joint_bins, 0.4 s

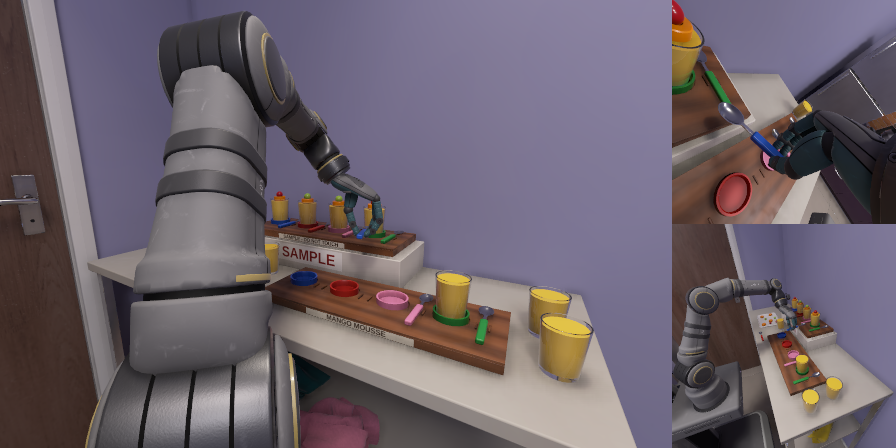R joints -43 22 -20 79 -29 85 101, 490 110 141, 0 0 -100, 30 -95 0, 8, tips 13 29 104, 19 49 105, 6 49 104. Torso joints 440. Base. Camera -40 -154 283, 83 51 -21, 52 -85 0

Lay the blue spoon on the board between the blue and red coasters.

105 145 135 133 149 149 198 0 128 128 128 128 128 128 128 128 128 128 128 128 128
